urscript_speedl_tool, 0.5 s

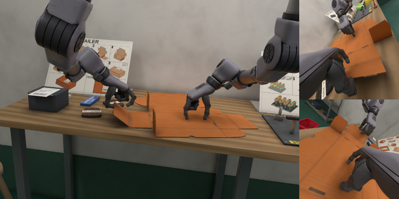R 204 354 968, 0 100 0, -100 0 -2, 40, tips 16 7 124, 24 80 125, 5 44 73, -11 40 65, -27 38 59. L -95 329 944, 6 100 4, -90 7 -43, 28, tips 16 -18 107, 24 -77 109, 5 -44 75, -11 -40 66, -27 -38 60. Base. Camera 371, 2 29 96, 100 -6 0

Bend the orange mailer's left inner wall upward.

speedl(in_tool([0.000, 0.000, 0.000, 0.00, 0.00, 0.00]), a=5) # right
rq_move(127) # right
set_thumb([0.000, 0.000, 0.000]) # right
set_index([0.000, 0.000, 0.000]) # right
set_middle([0.000, 0.000, 0.000]) # right
set_ring([0.000, 0.000, 0.000]) # right
set_little([0.000, 0.000, 0.000]) # right
speedl(in_tool([0.023, -0.074, -0.042, 0.00, 0.00, 0.00]), a=5) # left
rq_move(185) # left
set_thumb([0.000, 0.003, 0.003]) # left
set_index([0.000, 0.000, 0.000]) # left
set_middle([0.000, 0.000, 0.000]) # left
set_ring([0.000, 0.000, 0.000]) # left
set_little([0.000, 0.000, 0.000]) # left
set_base([0.000, 0.000, 0.000])
